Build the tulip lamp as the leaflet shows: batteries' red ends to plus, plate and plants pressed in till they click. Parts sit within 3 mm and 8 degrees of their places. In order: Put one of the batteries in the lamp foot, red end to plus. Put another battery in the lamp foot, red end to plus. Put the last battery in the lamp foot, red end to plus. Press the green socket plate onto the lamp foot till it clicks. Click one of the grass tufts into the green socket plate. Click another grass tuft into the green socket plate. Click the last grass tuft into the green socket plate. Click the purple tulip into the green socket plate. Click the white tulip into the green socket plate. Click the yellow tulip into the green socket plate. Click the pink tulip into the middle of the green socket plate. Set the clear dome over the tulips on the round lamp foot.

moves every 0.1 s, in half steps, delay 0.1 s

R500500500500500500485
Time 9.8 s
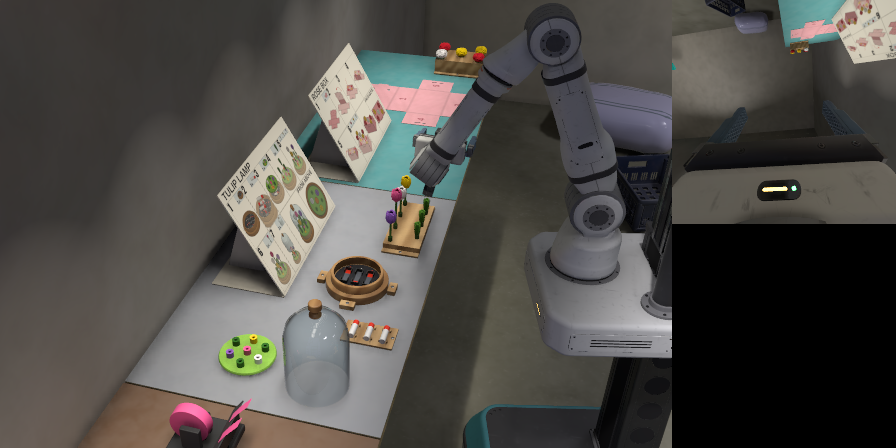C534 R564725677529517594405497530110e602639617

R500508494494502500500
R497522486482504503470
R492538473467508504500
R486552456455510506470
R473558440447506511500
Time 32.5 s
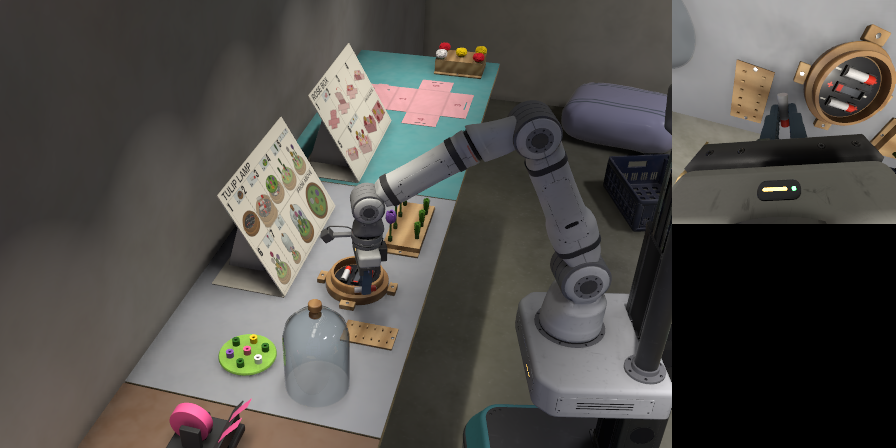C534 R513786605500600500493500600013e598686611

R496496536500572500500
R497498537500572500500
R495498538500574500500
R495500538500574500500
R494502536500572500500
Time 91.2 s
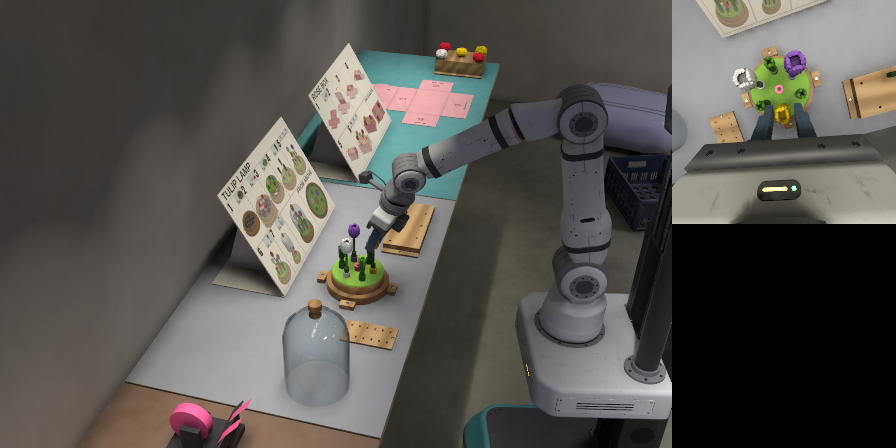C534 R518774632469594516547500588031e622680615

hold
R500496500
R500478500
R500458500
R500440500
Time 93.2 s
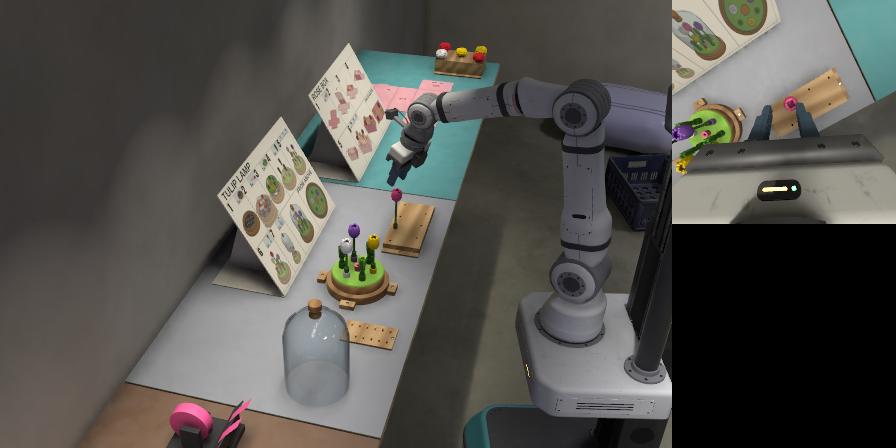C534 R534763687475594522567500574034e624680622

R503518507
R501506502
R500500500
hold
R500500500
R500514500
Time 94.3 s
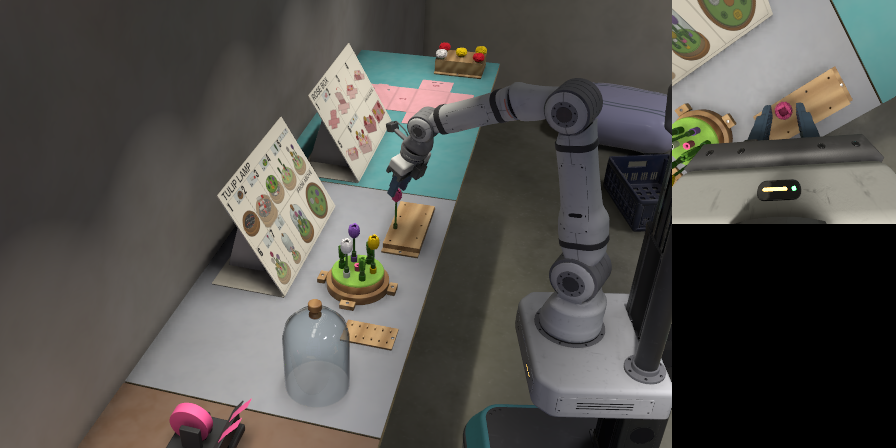C534 R535773689475594523568500574034e621681625

R500514500
R500504500
hold
R500498500500500500480
hold
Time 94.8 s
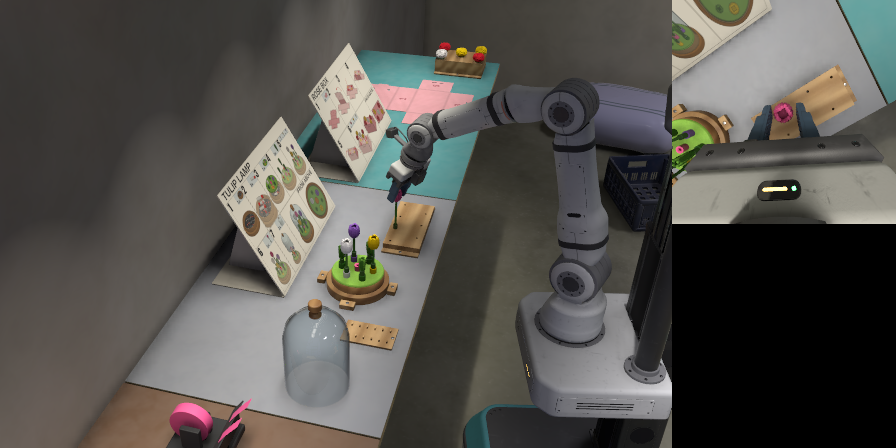C534 R535776689475594523568500574034e619681626

hold
R500500500
R500496500
R500478500
R500458496
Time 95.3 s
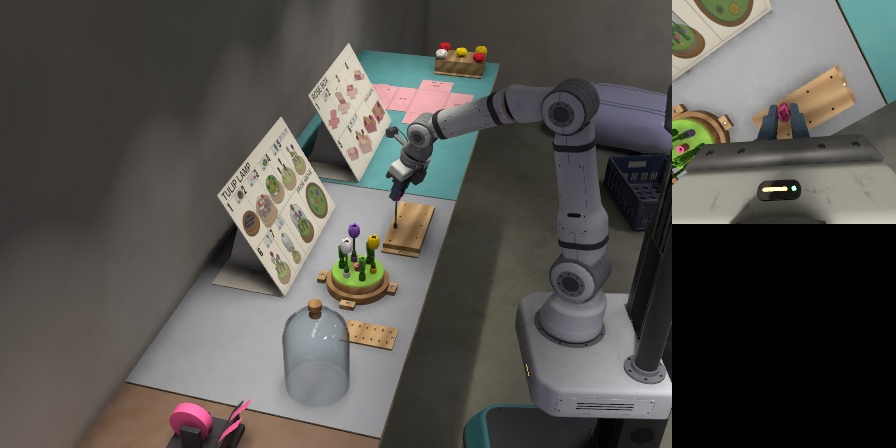C534 R535775689475594523568500574017e619681626

R499442479
R497434456
R491432435
R488436421
R482442413498500501500
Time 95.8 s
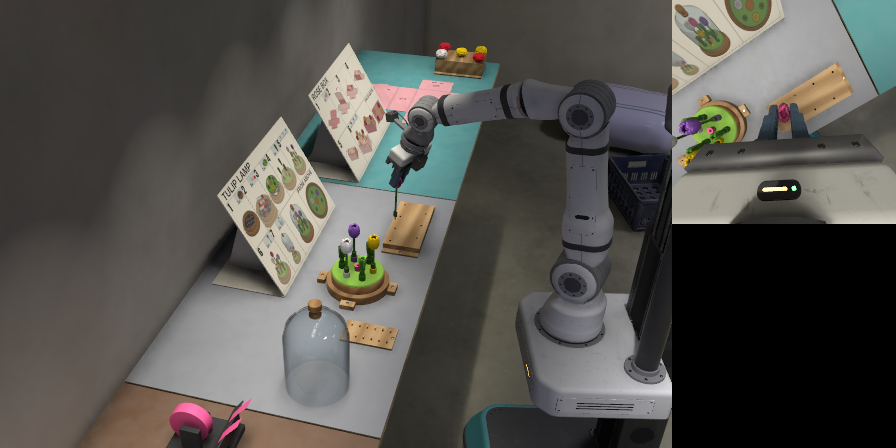C534 R533759679475594524568499573016e626679620

R475446411
R466454410
R460460410
R452468411
R446478413
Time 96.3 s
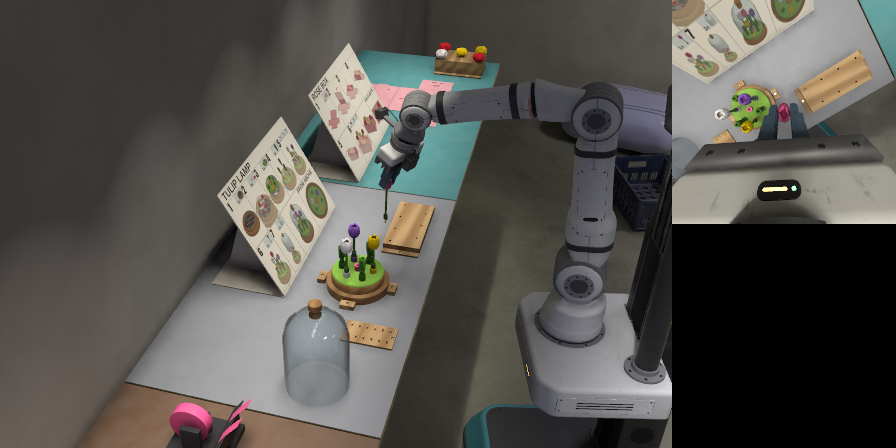C534 R525746654475594524568500573016e630679616

R438500419
R438522425
R449550444
R466568466
R484564485
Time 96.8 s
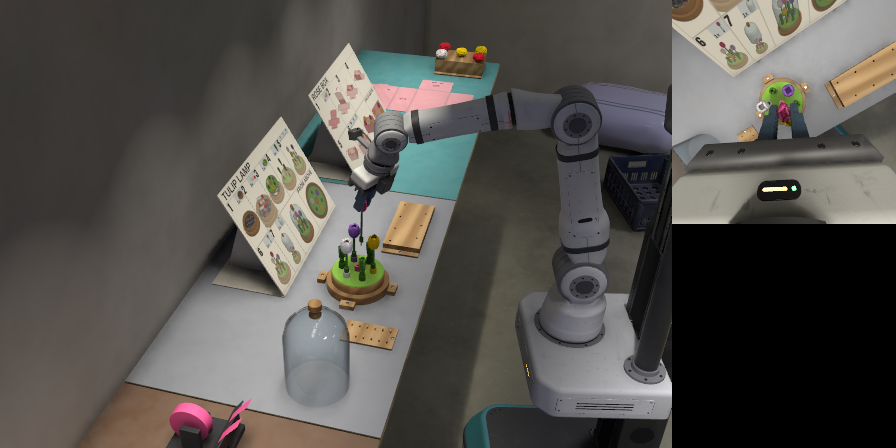C534 R510751635475594524568499573016e619680615

R494548496
R500524500
hold
hold
hold
hold
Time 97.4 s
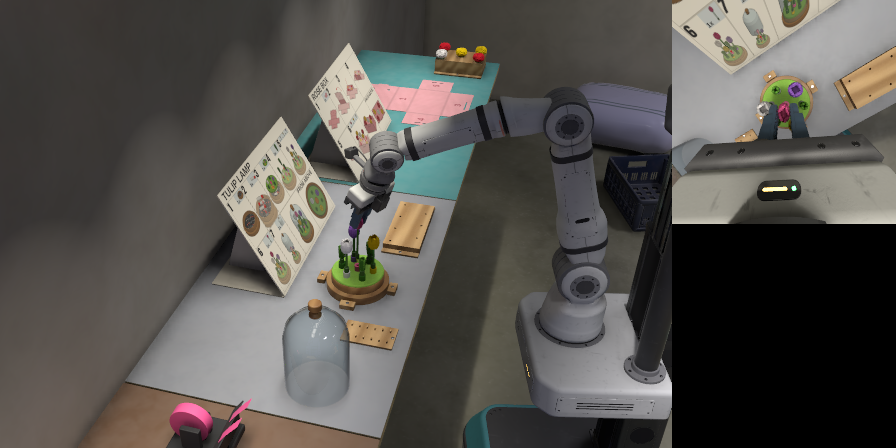C534 R509760634475594523568500573016e615681615

R503510501
R503520503
R503524503
R501522502
R500520500
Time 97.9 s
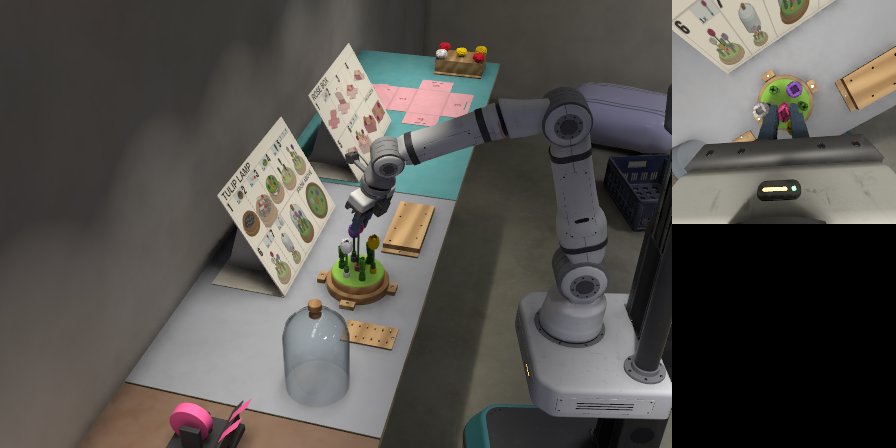C534 R509764634475594523568500573016e614681615

R500518500
R502514499
hold
hold
R500506500
R500500500499500498515
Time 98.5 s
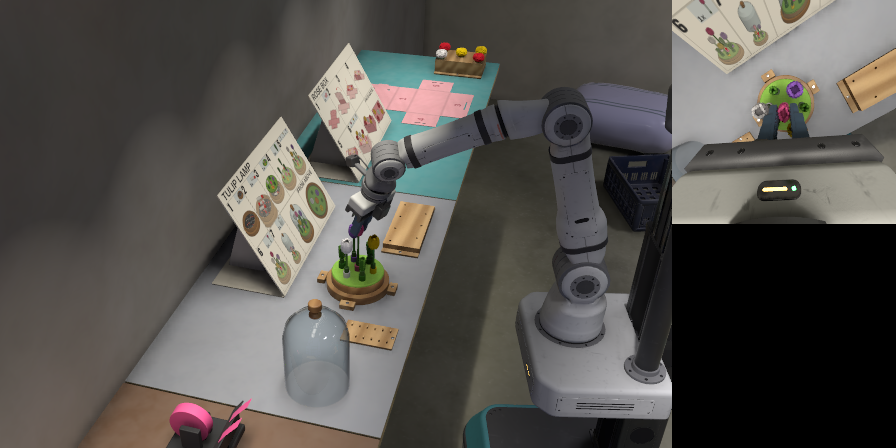C534 R509765634474594524568500574016e614681615

hold
hold
hold
hold
hold
R500494500
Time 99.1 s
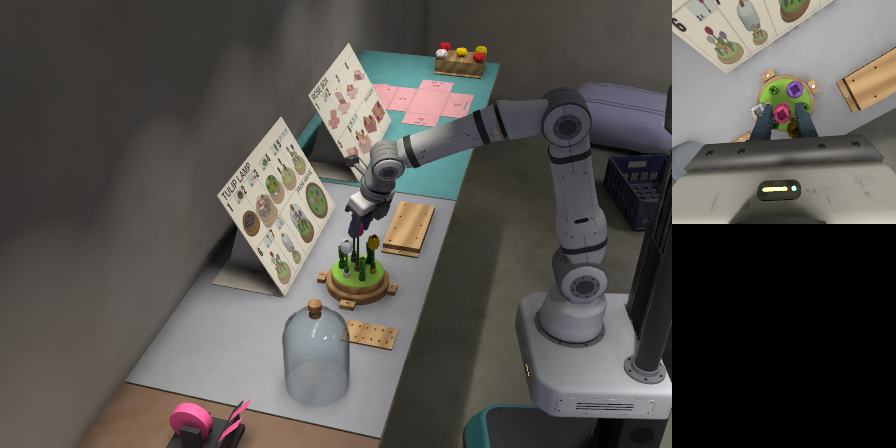C534 R509766634475594523568500574031e614681615

R502476499
R502454499
R500436496499498498500
R495428487499494498503
R488438457499484498500
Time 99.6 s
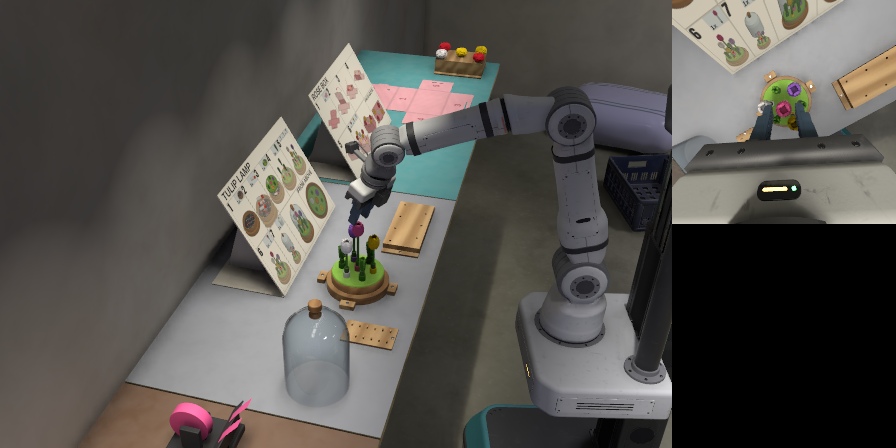C534 R509755634475594523567500574031e616681615

R481454426499472496505
R475468409498464494500
R473476405498462494503
R476480407499464496500
R475484405497464499500
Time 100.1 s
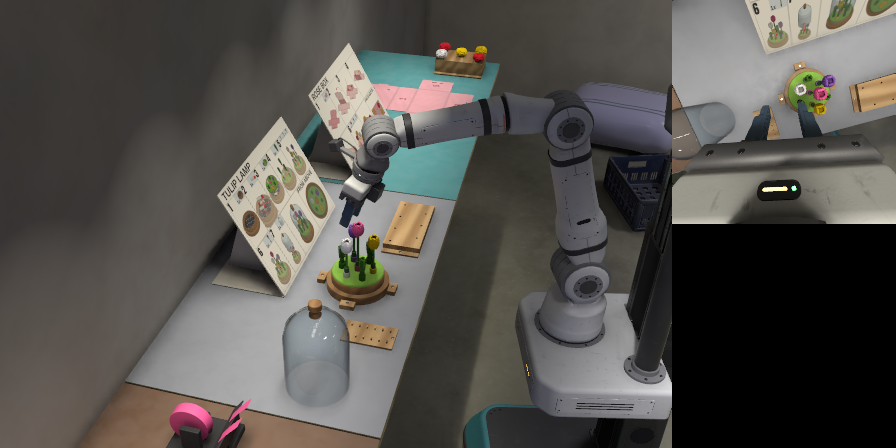C534 R503744613474595514543499590039e613681612

R476486407497462499500
R476490407497462499505
R473492405498464501500
R475492405498464501500
R476494407498462501500
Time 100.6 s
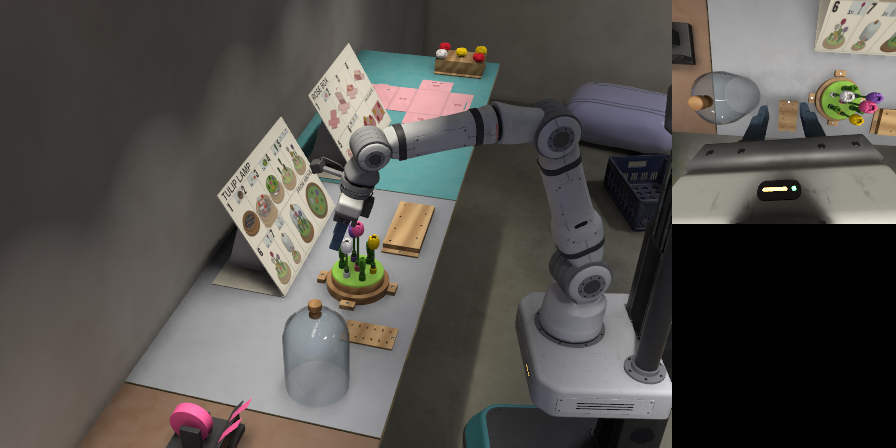C534 R496741587471596503510500599044e606684607

R474496407499462503500
R474500407499464503500
R476502407498464505500
R475508411498466505500
R478514419498468505500
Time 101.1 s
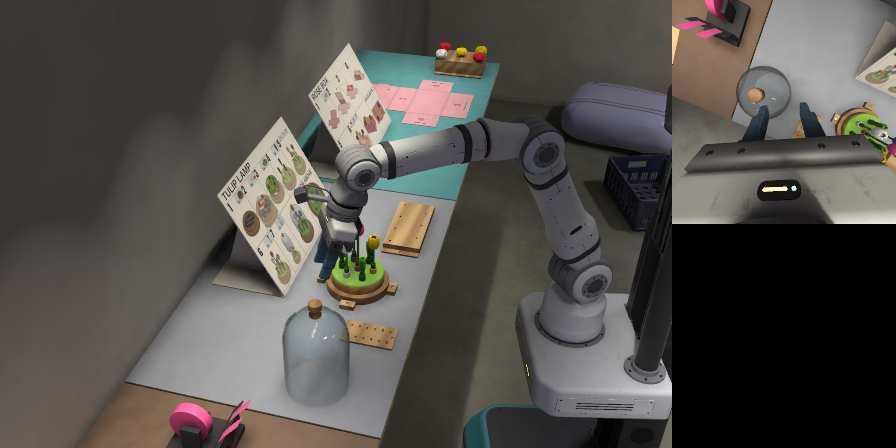C534 R489741561470595492476500597044e597688599

R484522440500476504500
R491522465499486503500
R496514484
hold
hold
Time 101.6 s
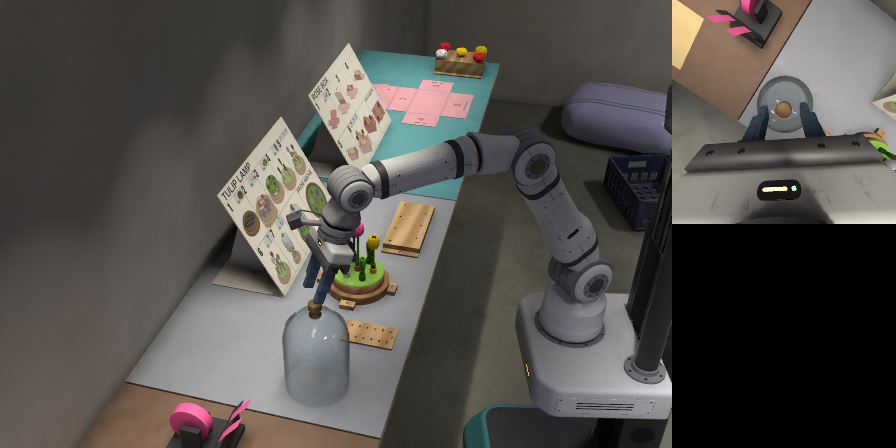C534 R486746550470594487461500592044e591692594

hold
hold
hold
R502520499
R504540499
R502544499
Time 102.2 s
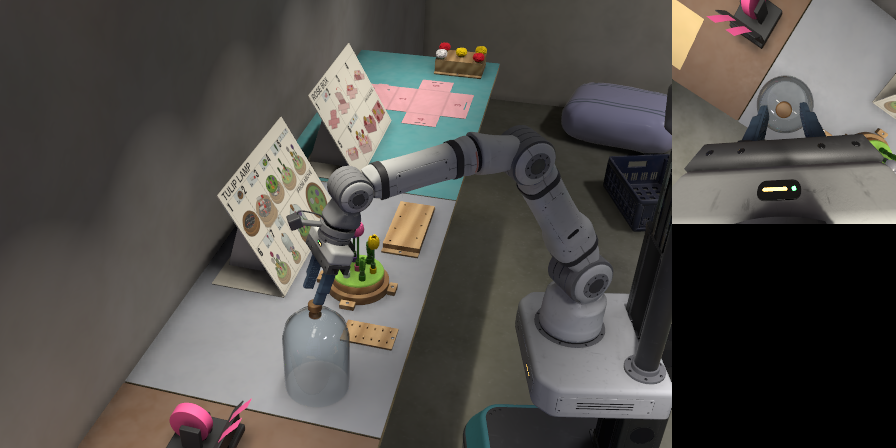C534 R486747550469594487462500592044e591692594

R502534499
R500518500
R500506500
hold
R500500500500500500460
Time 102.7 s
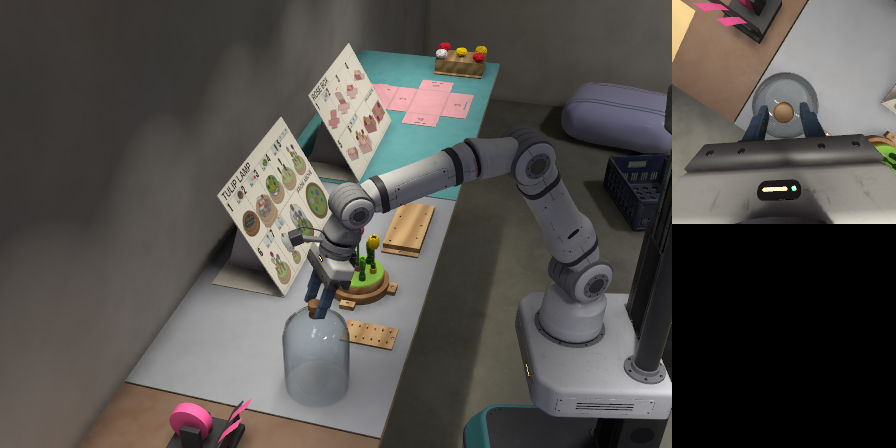C534 R487755550469594487462500592044e591692594

R500500500500500500460
R500498500500500500460
R502498499501500502460
hold
hold
hold
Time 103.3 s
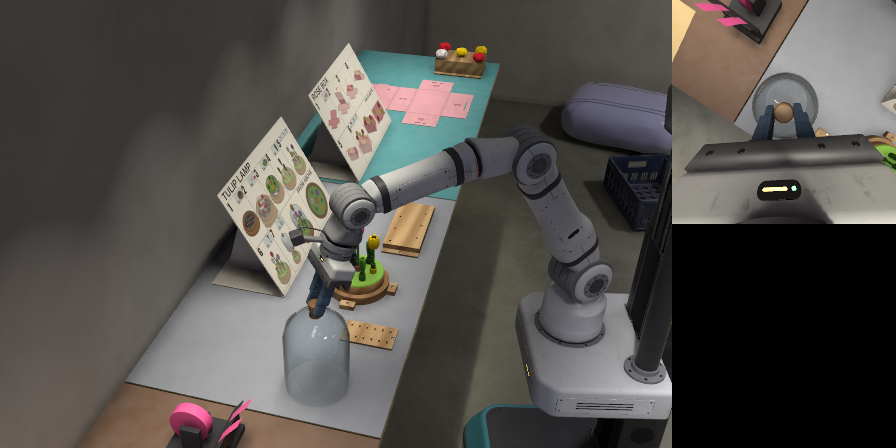C534 R487755550469594487462500592027e592692594

hold
R501476502
R501450504
R506424515500502500500
R509412531500506500500
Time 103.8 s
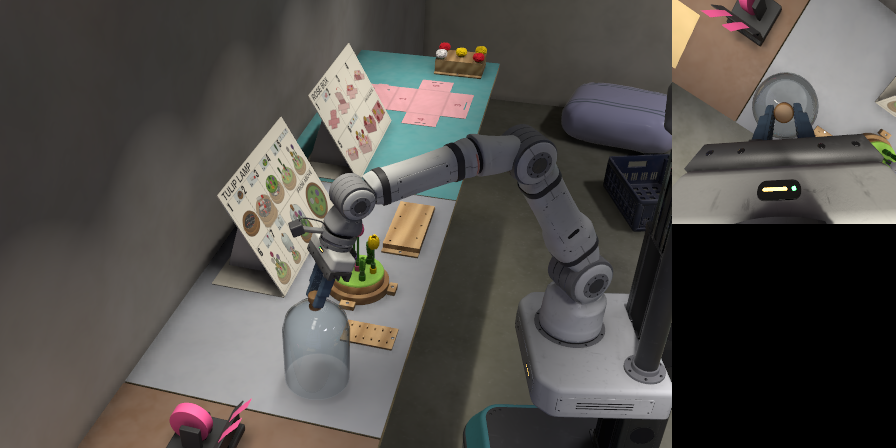C534 R487746551469594487462500593027e592691594

R516410549500510500500
R522416564501512502500
R524424574501514502500
R526432580501516502500
R527440584501516502500
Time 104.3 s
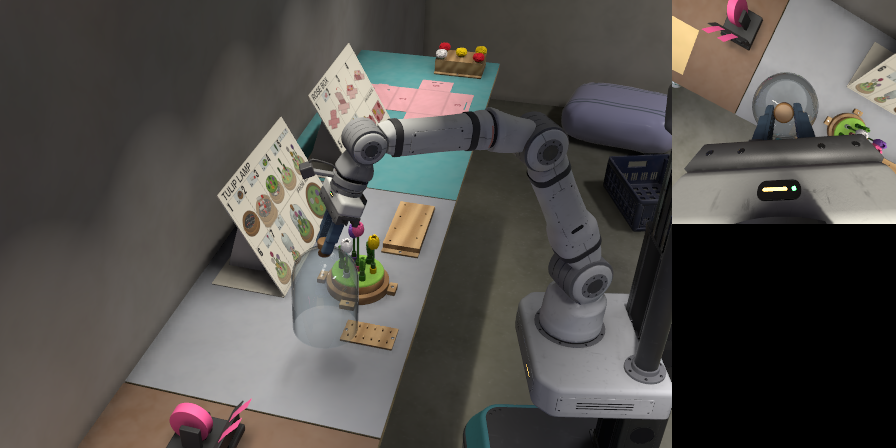C534 R492726566467594491472499596027e598687600

R529444589501516502500
R530448591501518502500
R531452593501518502500
R531458593500518504500
R532462597500518504500
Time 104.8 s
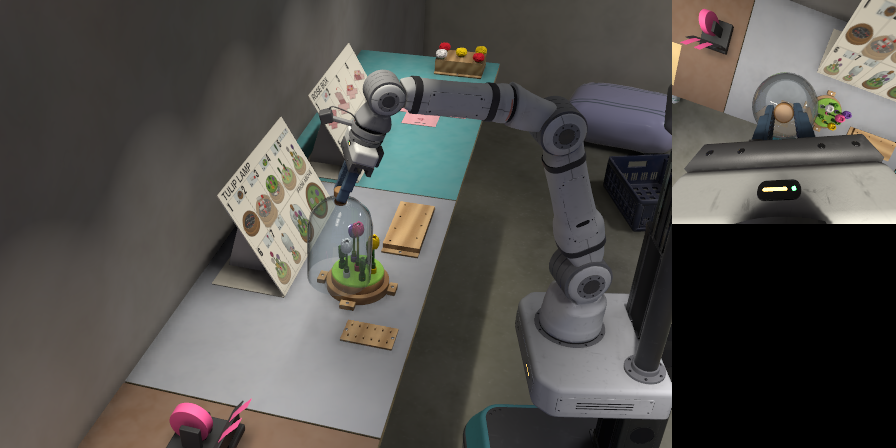C534 R500711591464593496487499599027e609683608

R533466599501520504500
R531470599501520504500
R531478599500520504500
R531486599500520504500
R532506597500518504500
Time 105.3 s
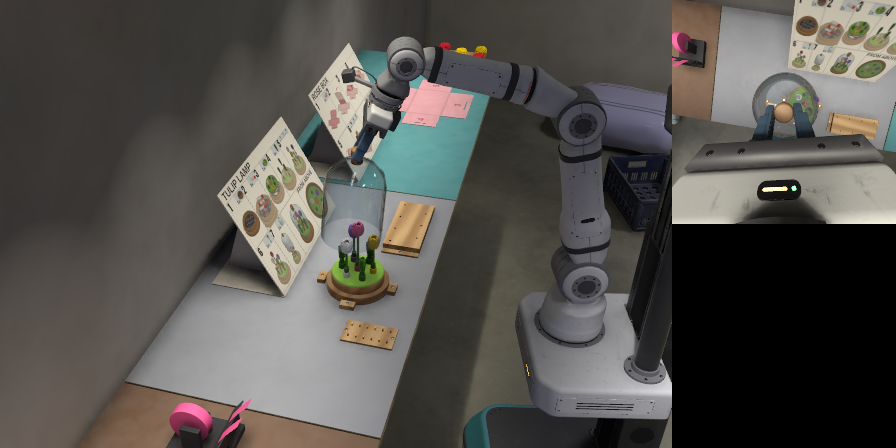C534 R508704618460592503506500600027e620680613

R529530588500516504500
R518558555501512502500
R506582521
R499590503
R500584500
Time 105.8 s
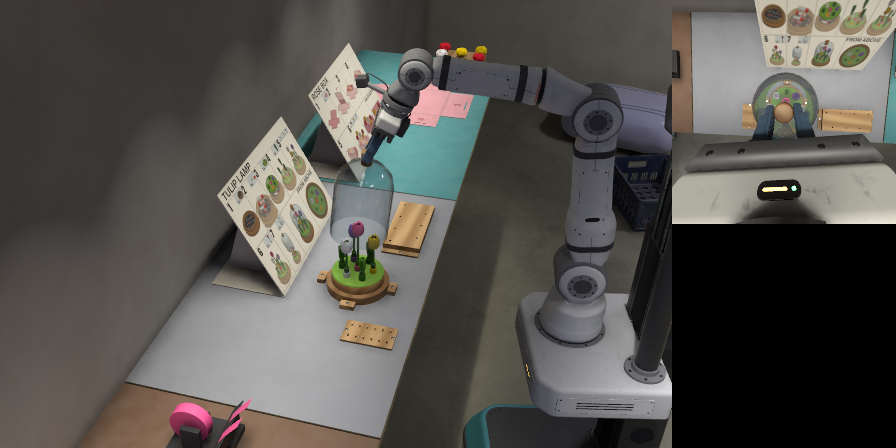C534 R513718633459591507516500599027e629679615

R502580499
R502576499
R500562500
R500544500
R502522499
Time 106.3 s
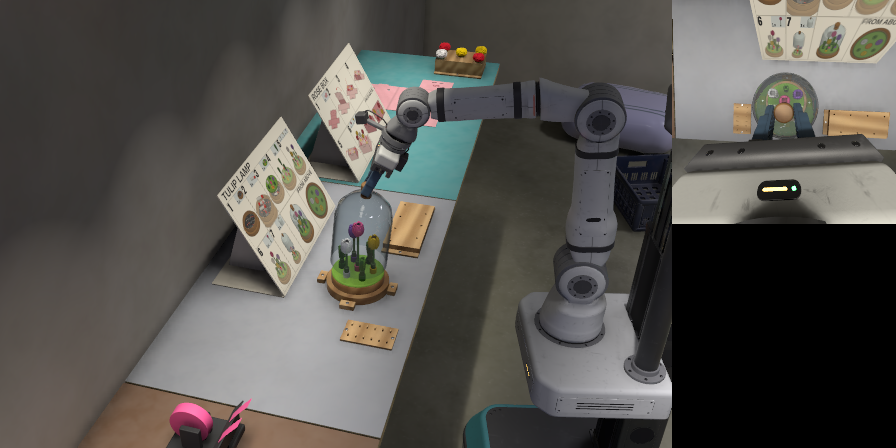C534 R513738633459591507516500599027e631679615

R502506499
hold
hold
R500506500
R499514498
R499516498
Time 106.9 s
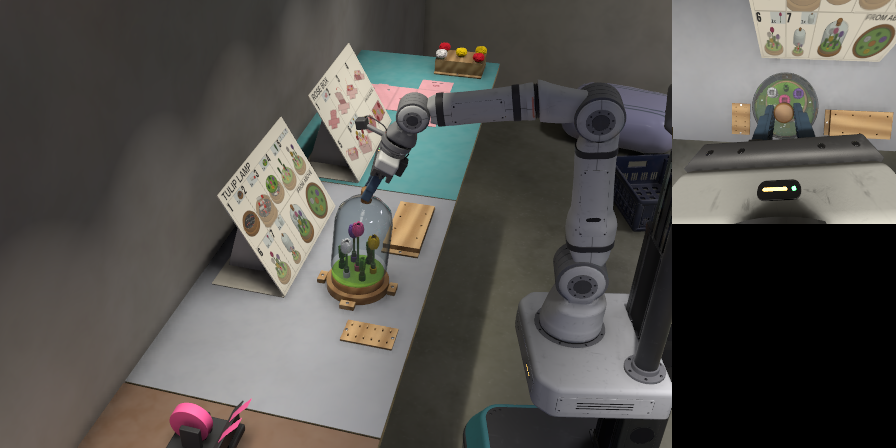C534 R513740633459591507516500599027e631679615

R500514500
R498514501
R492512501
R494508500
R498506501
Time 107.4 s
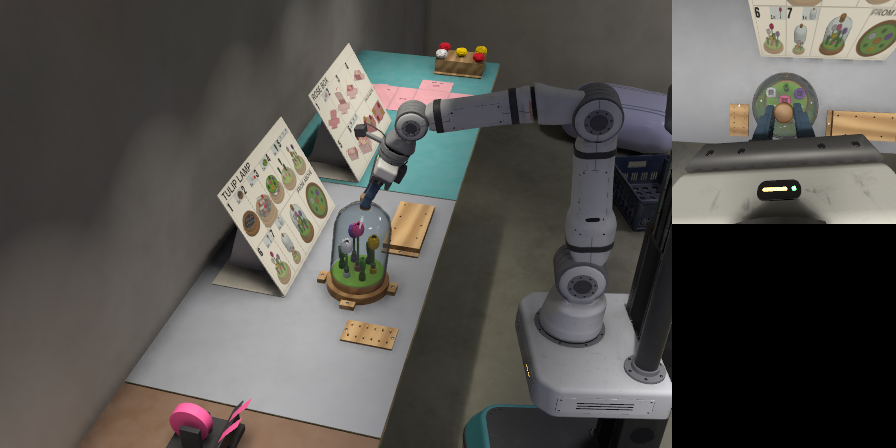C534 R512744633459591507516500599027e629679615

R503506501
R503508501
hold
hold
hold
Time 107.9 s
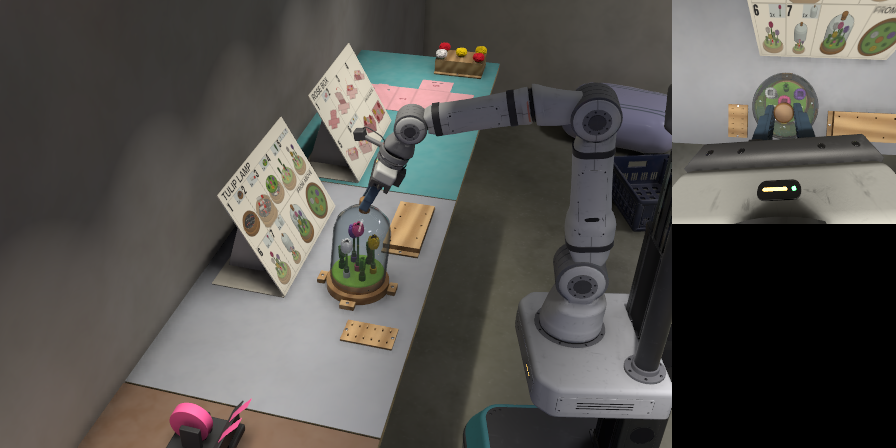C534 R512746633459591507515500599027e629679615

R489504500498500494500
R479510501498500488500
R478514504498500488500
R488514502499500492500
R496508501
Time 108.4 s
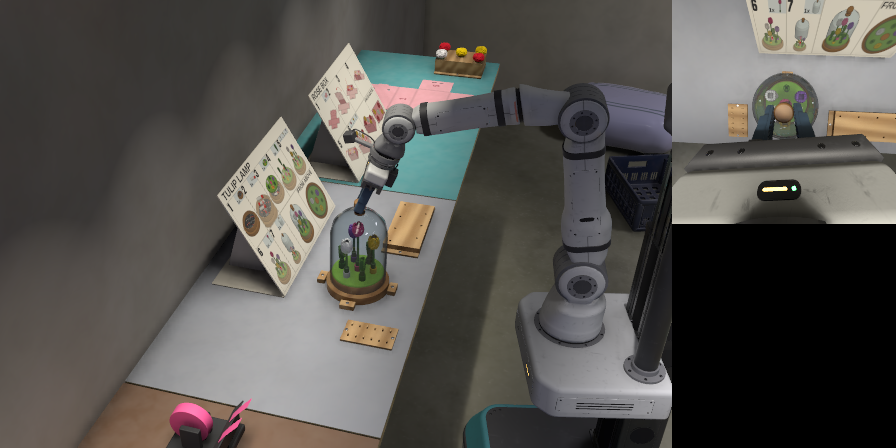C534 R509749633465594505516500599027e622680616

hold
hold
R500500500500500500500
hold
hold
hold
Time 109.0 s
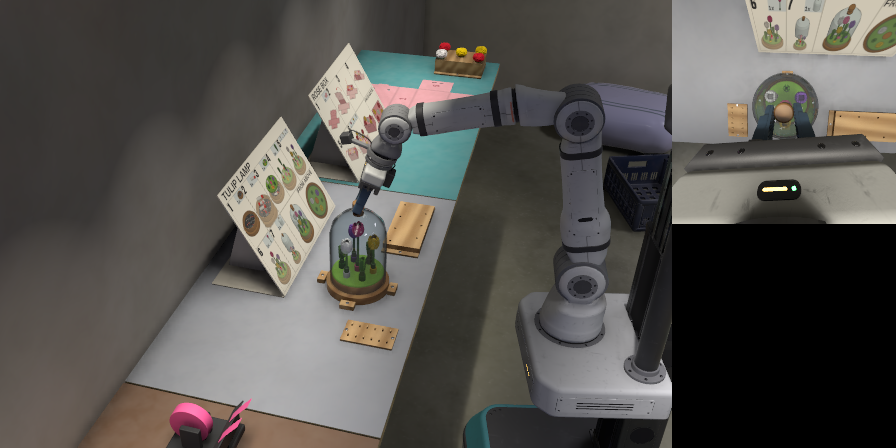C534 R509749633466594505516500599027e621680616

R500500500500500500518
hold
hold
hold
hold
hold
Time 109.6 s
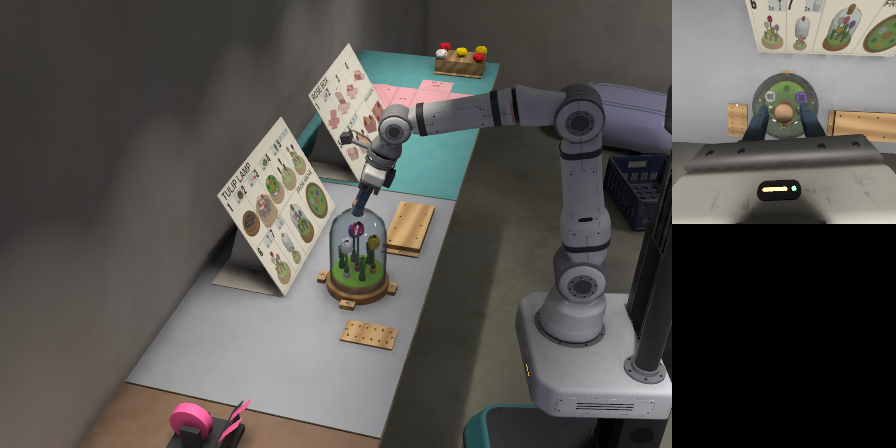C534 R509749633466594505516500599045e621680616

R500492500
R502472499
R512452498
R537440495
R553440493
R550454492
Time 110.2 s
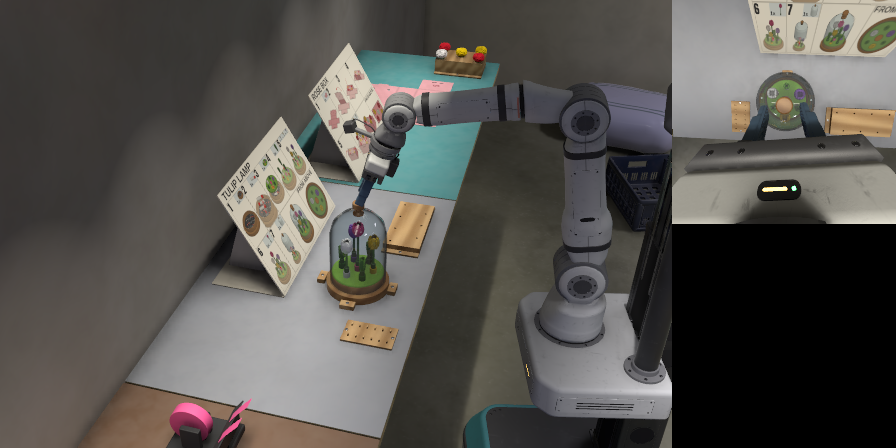C534 R512740633466594505516500599045e625679615

R532474494
R514492497
R504498500
hold
hold
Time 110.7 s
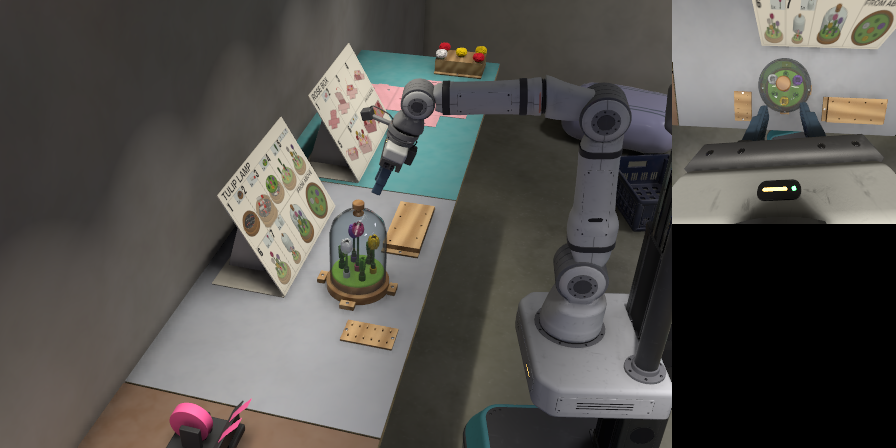C534 R520733632466594505516500599045e633679614

hold
hold
hold
hold
hold
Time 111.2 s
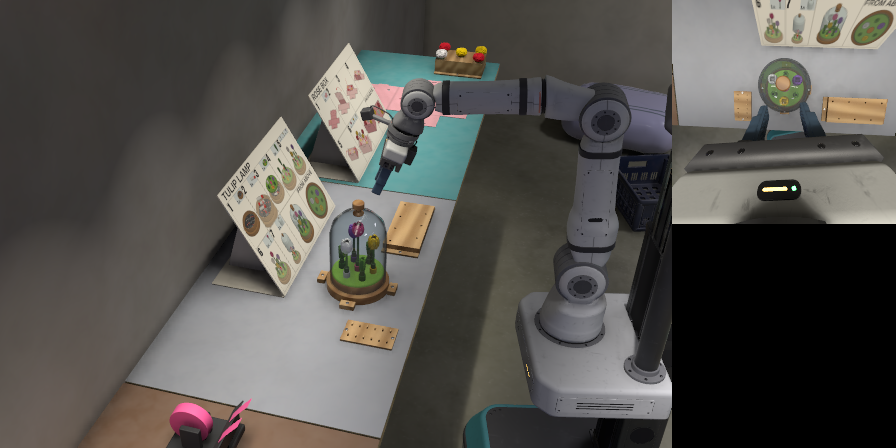C534 R520733632466594505516500599045e633679614

hold
hold
hold
hold
hold
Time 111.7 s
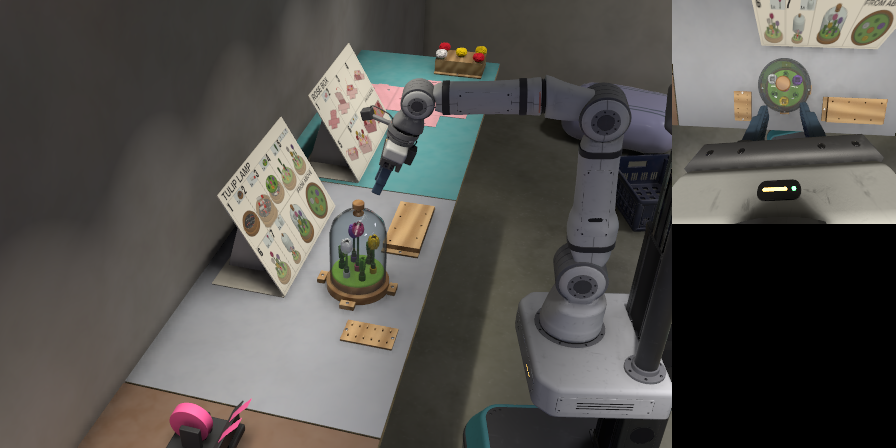C534 R520733632466594505516500599045e633679614

done
